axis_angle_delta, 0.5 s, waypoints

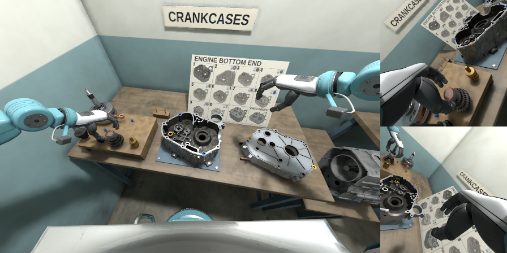R 473 -277 303, 23 18 -96, 74 60 29, 48, tips 15 15 125, 21 78 125, 4 78 126. L 453 331 172, 2 0 -100, -84 54 -1, 50, tips 15 -14 125, 24 -79 125, 7 -79 126. Base. Camera 140 -2 603, 61 -1 -79, -2 -100 0

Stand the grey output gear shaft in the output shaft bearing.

right position: 0.0 0.0 0.0; gripper: 4.8; thumb: 0.0 0.0 0.0; index: 0.0 0.0 0.1; middle: 0.0 0.0 0.0
left position: 0.1 0.0 -1.8; rotation: -0.35 0.94 0.05 0.9; thumb: 0.0 0.0 0.0; index: 0.0 0.0 0.0; middle: 0.0 0.0 0.0
base: 0.0 0.0 0.0
